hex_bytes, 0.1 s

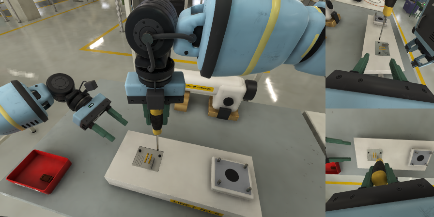R -14 282 249, 0 100 1, 100 0 2, 29. L -145 391 300, 77 52 -35, -41 -1 -91, 59. Base. Head 6 45. Camera 529, 0 70 71, 100 0 0

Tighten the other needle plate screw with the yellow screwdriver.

82B7DE8018047FA553FF3800800800800800800772800800800800800
